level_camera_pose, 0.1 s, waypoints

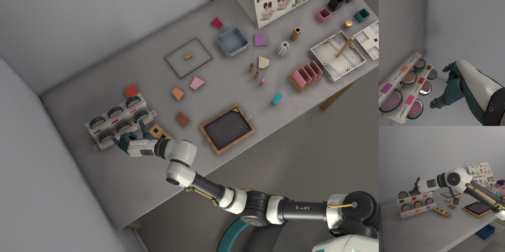R -170 1326 370, -51 37 78, -84 0 -55, 62, tips 15 -6 124, 15 100 125, 6 43 74, -10 41 66, -21 39 59. Base. Camera 1485, 2 96 28, 100 -3 0
R458832342449537578416500445062t500500500i500500500m500500500r500500500l500500500 B500500500

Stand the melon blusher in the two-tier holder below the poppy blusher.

done
